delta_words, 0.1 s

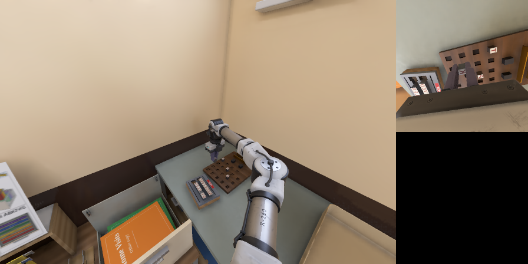R 100 536 627, 1 100 0, 81 -1 59, 17. Base. Camera 1428, 0 49 87, 100 0 0

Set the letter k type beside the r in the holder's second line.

R left 35 near 40 cw 3 close 17 B500500500
